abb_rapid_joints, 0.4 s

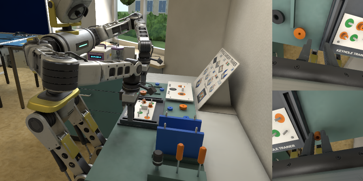R joints 93 46 -101 115 -92 81 -113, 389 -162 82, 0 0 -100, 4 -100 0, 17. L joints 116 43 -123 121 99 -68 73, 371 166 102, 0 0 -100, 4 -100 0, 30. Torso joints 373. Base. Camera 567 -849 496, -21 90 -39, 97 24 2
T_ROB_R: MoveAbsJ [93.2,45.8,-101.0,115.4,-91.6,81.2,-112.5], vmax, fine, tool0;
T_ROB_R: g_MoveTo 16.6;
T_ROB_L: MoveAbsJ [115.5,43.0,-123.2,120.5,99.0,-67.8,72.7], vmax, fine, tool0;
T_ROB_L: g_MoveTo 30.4;
Set_torso [373.1];
Set_base [0.0,0.0,0.0];

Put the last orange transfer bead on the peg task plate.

T_ROB_R: MoveAbsJ [93.6,29.0,-98.4,100.6,-88.1,82.7,-110.8], vmax, fine, tool0;
T_ROB_R: g_MoveTo 0.3;
T_ROB_L: MoveAbsJ [113.1,64.9,-123.2,127.1,90.5,-74.7,61.7], vmax, fine, tool0;
Set_torso [374.2];
